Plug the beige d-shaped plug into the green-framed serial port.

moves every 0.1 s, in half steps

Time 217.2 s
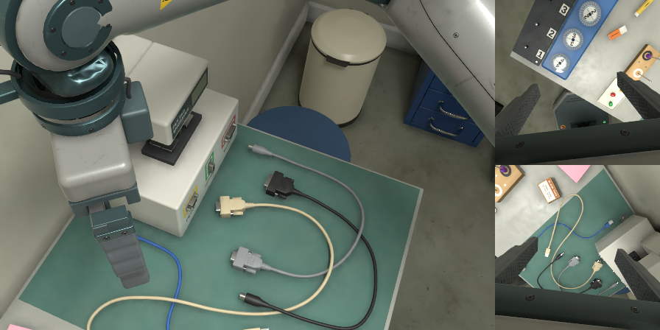C558 R473613306500600500467500595128e537567358 L476610182500600500467500595128e543556131

R502498498500500500460 L504498499
R508498500500500502460
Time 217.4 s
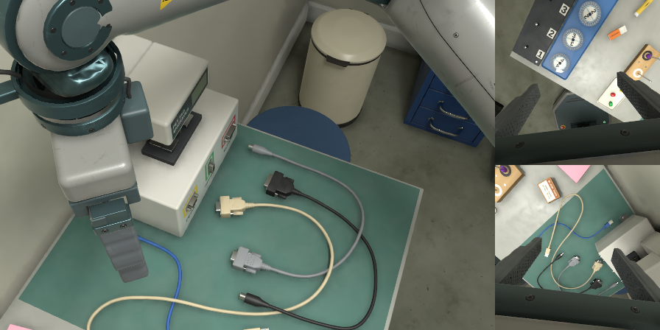C558 R473613306500600500468500595101e537567358 L476610182500600500467500595128e543556131

R518500504499502504460
R536504512500504508462 L502498498
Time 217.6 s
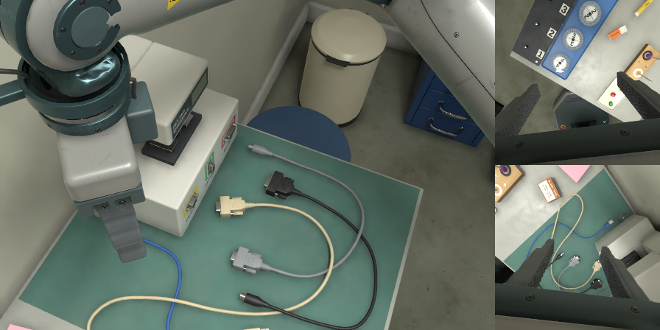C558 R474613306499600500468500595061e538568358 L476610182500600500467500595128e543556131

R558508523499506512500
R580514535498508518500
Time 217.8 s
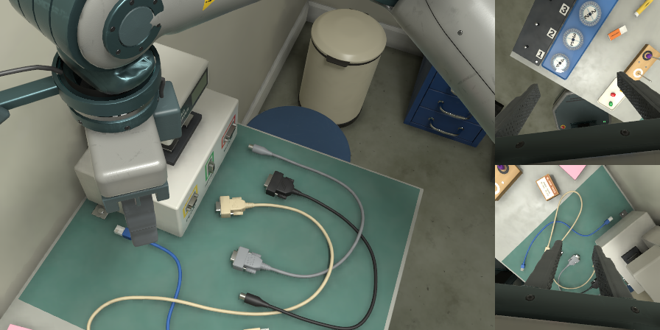C558 R479614308495600500470499595050e541571361 L476610182500600500467500595128e543556131

R599518543497510522500
R603522554496512528500
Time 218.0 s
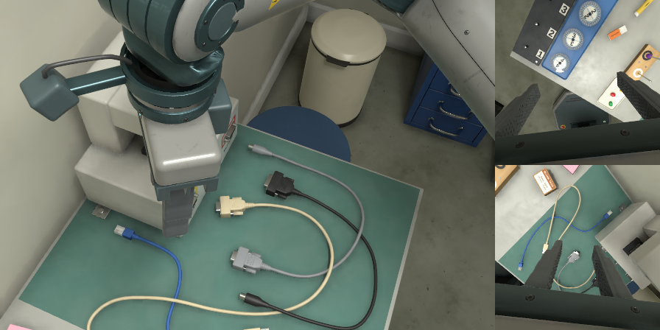C558 R487616311489599499472498596050e547578367 L476610182500600500467500595128e543556131

R601526568497514530500
R588528581497516532500
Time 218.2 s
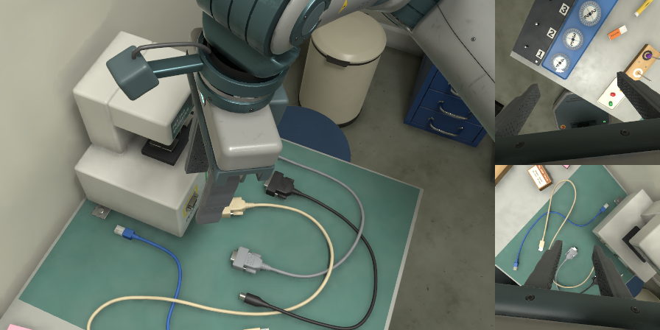C558 R493617315482598499475497597050e555589372 L476610182500600500467500595128e543556131

R575530595496516534500e617650543
R561528602497516532500e622634532
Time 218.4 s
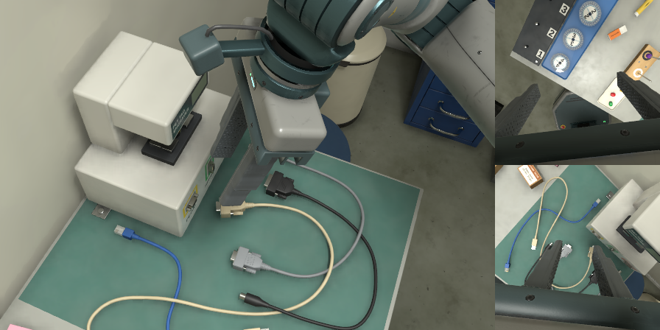C558 R500620324470595499481495598050e563602376 L476610182500600500467500595128e543556131

R550526606497516532500e634612524
R541522598498516528500e626586514
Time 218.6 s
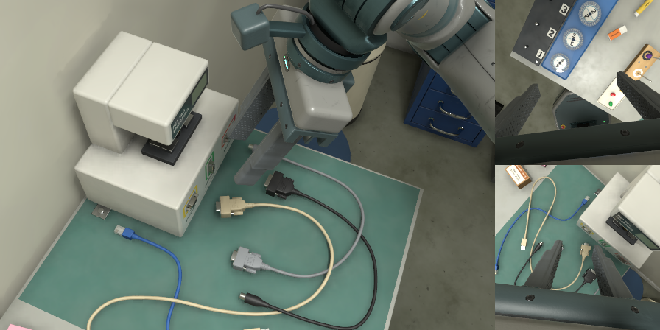C558 R504623332462592499485495599050e574612378 L476610182500600500467500595128e543556131

R532518583499514524500e617562510
R523512563500510518500e595538507
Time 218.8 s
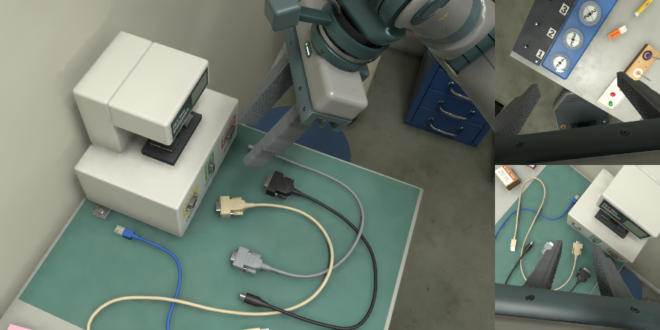C558 R506624339456590500489495599050e584618379 L476610182500600500467500595128e543556131

R517508543501506513500e569520503
R511502525500504508500e543510501
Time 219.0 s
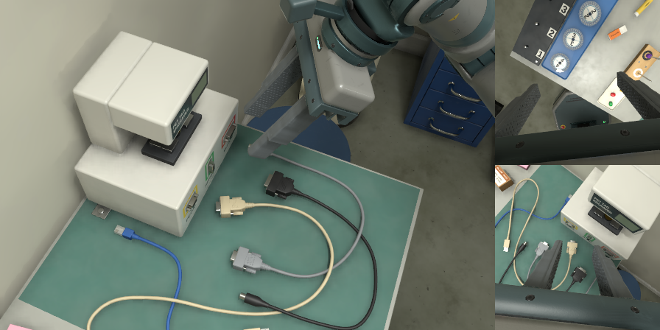C558 R507625342453588501491494599050e591620379 L476610182500600500467500595128e543556131

hold
hold
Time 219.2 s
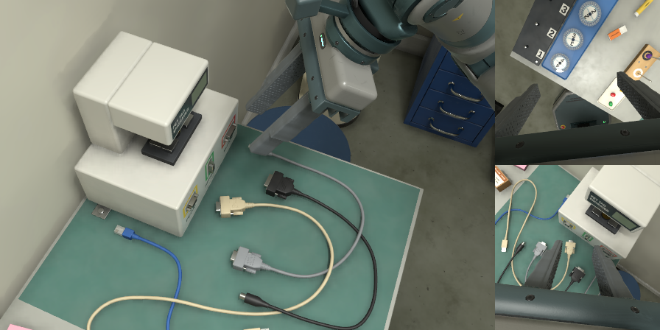C558 R508625343452588501492494600050e593621379 L476610182500600500467500595128e543556131

R502498500
hold
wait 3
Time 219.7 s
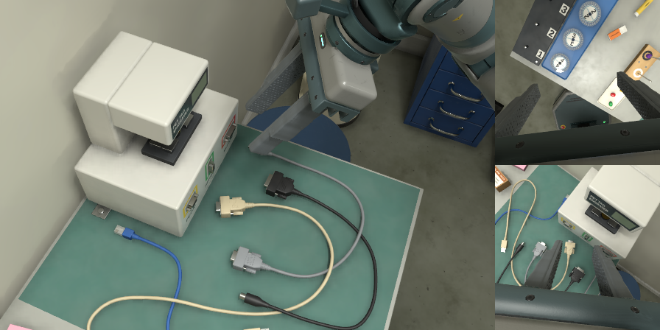C558 R508625343452588501492494600050e593621379 L476610182500600500467500595128e543556131

R504496499
R505494497
hold
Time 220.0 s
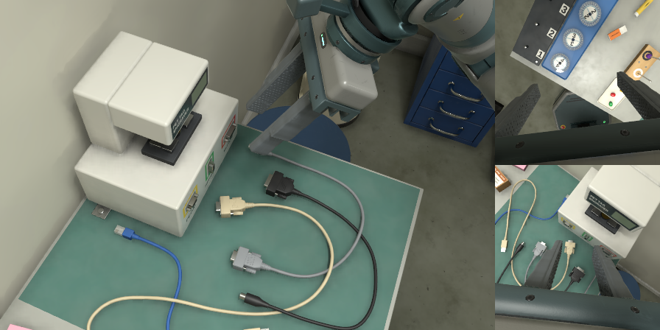C558 R508625343452588501492494600050e593621379 L476610182500600500467500595128e543556131

hold
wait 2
R502502498 L504502499
